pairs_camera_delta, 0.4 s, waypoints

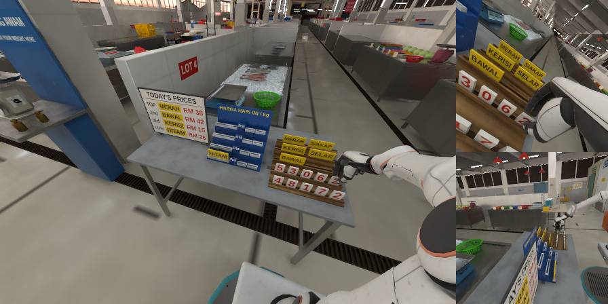R 517 115 707, 2 69 72, 32 -69 65, 20, tips 21 46 177, 34 87 178, 9 88 178, -14 58 93, -30 56 84. Base. Head 20 42. Camera 637, 0 -75 -67

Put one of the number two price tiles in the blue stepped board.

position x=+0 y=+13 z=+12 rotation rx=+0.1 ry=+0.0 rz=+0.0 grip=-16 thumb thumb_x=+0 thumb_y=+9 thumb_z=+0 index index_x=+0 index_y=-8 index_z=+0 middle middle_x=+0 middle_y=-8 middle_z=+0 ring ring_x=+0 ring_y=+0 ring_z=+0 little little_x=+0 little_y=+0 little_z=+0 | base forward=+0 left=+0 turn_left=+0.0 | head pan=-0.2 tilt=+0.0
